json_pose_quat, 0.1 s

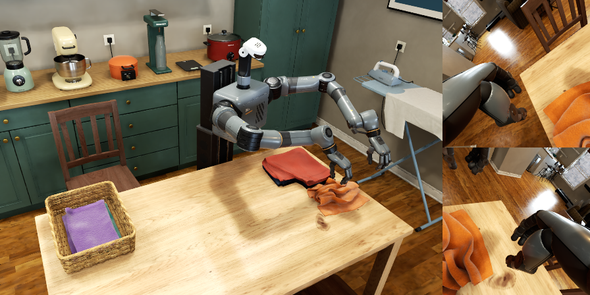R 614 -25 955, 1 0 -100, 99 11 1, 31, tips 17 23 123, 26 70 124, 6 71 124, -15 71 121. L 702 191 953, 1 1 -100, -93 36 -1, 31, tips 17 -23 123, 26 -70 124, 6 -71 125, -15 -71 121. Base. Camera 1009 -1410 1915, -52 67 -53, 78 62 3
{"right": {"position": [0.614, -0.025, 0.955], "rotation": [0.004, 0.666, 0.746, 0.003], "gripper": 0.031, "thumb": [0.017, 0.023, 0.123], "index": [0.026, 0.070, 0.124], "middle": [0.006, 0.071, 0.124], "ring": [-0.015, 0.071, 0.121]}, "left": {"position": [0.702, 0.191, 0.953], "rotation": [0.008, -0.567, 0.824, -0.001], "gripper": 0.031, "thumb": [0.017, -0.023, 0.123], "index": [0.026, -0.070, 0.124], "middle": [0.006, -0.071, 0.125], "ring": [-0.015, -0.071, 0.121]}, "base": [0.000, 0.000, 0.000]}

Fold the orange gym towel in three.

{"right": {"position": [0.615, -0.028, 0.939], "rotation": [0.004, 0.676, 0.737, 0.002]}, "left": {"position": [0.705, 0.183, 0.937], "rotation": [0.008, -0.571, 0.821, -0.001], "index": [0.026, -0.071, 0.124]}}
